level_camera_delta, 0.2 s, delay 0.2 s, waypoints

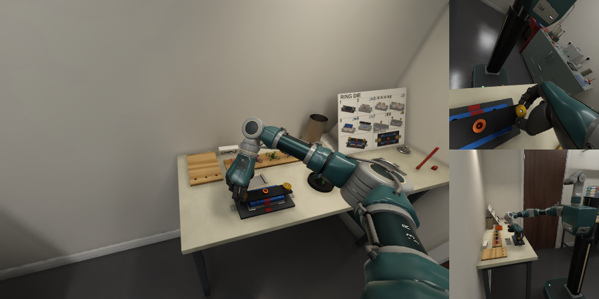R 62 477 361, 0 100 -1, -48 -1 -88, 24, tips 15 27 125, 24 66 126, 6 65 125, -10 40 66, -21 39 59. Base. Head -11 38. Camera 552, 0 62 79, 100 0 0

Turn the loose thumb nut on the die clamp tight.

R501500499501602498484t503521493i498491497m499492496r500500495l501501496 B500500500 E501500
